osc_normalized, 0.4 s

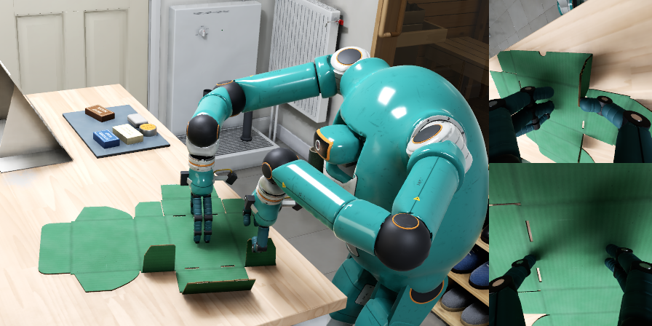R 457 -19 18, 0 1 -100, 3 100 1, 106, tips 0 -62 146, 12 61 147, -12 61 147. L 368 135 70, 6 -39 -92, 8 92 -39, 34, tips 0 21 125, 12 -30 131, -12 -30 131. Base. Camera 761 1396 900, -25 -86 -44, -97 24 7

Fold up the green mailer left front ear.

[0.000, 0.000, 0.000, 0.000, 0.000, 0.000, -0.45, 0.000, 0.000, 0.000, 0.000, 0.000, 0.000, 0.000, 0.000, 0.000, -0.023, -0.288, -0.134, -0.118, -0.354, -0.022, 0.33, 0.000, 0.044, 0.021, 0.000, 0.000, 0.000, 0.000, 0.000, 0.000, 0.000, 0.000, 0.000]
